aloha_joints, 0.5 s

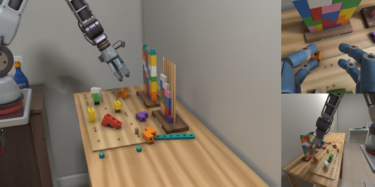R joints -24 26 125 105 -22 16, 782 132 969, 48 -18 -86, -25 -97 7, 42, tips 19 -29 147, 18 29 147, -18 29 147, -18 -29 146. Torso joints 453. Camera 499 -1220 1386, 24 91 -35, 96 -27 -4
[-0.416, 0.456, 2.183, 1.838, -0.381, 0.288, 0.33, 0.019, -0.029, 0.147, 0.018, 0.029, 0.147, -0.018, 0.029, 0.147, -0.018, -0.029, 0.146, 0.453]

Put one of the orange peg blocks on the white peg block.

[-0.557, 0.561, 2.149, 1.872, -0.464, 0.476, 0.33, 0.019, -0.029, 0.147, 0.018, 0.029, 0.147, -0.018, 0.029, 0.147, -0.018, -0.029, 0.146, 0.453]
